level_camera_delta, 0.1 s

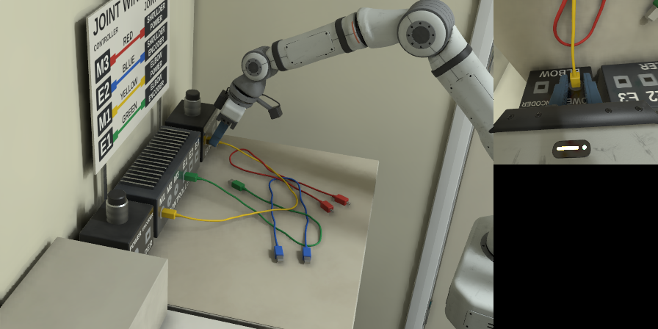R -21 811 1512, -41 91 10, -22 0 -97, 25. Camera 868, 3 50 86, 100 -6 0

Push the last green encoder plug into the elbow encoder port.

R515474489500504500511
